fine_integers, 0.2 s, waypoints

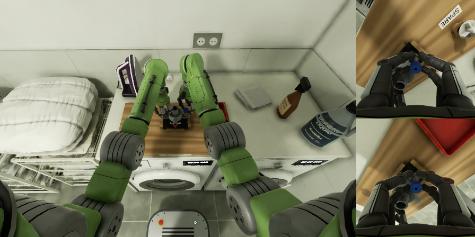R 613 -53 130, 0 0 -100, -71 -70 0, 4, tips 18 -11 144, 18 8 142, -18 20 146, -18 -19 146. L 585 82 131, 1 0 -100, 72 70 0, 4, tips 18 11 144, 18 -8 143, -18 -18 146, -18 20 147. Base. Head 0 54. Camera 109 0 744, 58 0 -82, 0 -100 0
61341,-5295,13047,28941,-12131,-26,377,1842,-1142,14354,1842,835,14230,-1842,1987,14607,-1842,-1858,14602,58497,8229,13101,12182,28912,56,373,1842,1140,14374,1842,-833,14254,-1842,-1840,14550,-1842,2006,14652,0,0,0,-9,9498

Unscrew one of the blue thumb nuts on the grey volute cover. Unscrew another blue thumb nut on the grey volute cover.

61434,-5302,13072,29249,-11391,25,1683,1842,-1900,14562,1842,1795,14536,-1842,1785,14505,-1842,-1759,14501,58310,8251,13101,11454,29266,15,1678,1842,1897,14575,1842,-1786,14554,-1842,-1745,14550,-1842,1751,14550,-18,12,0,-6,9496
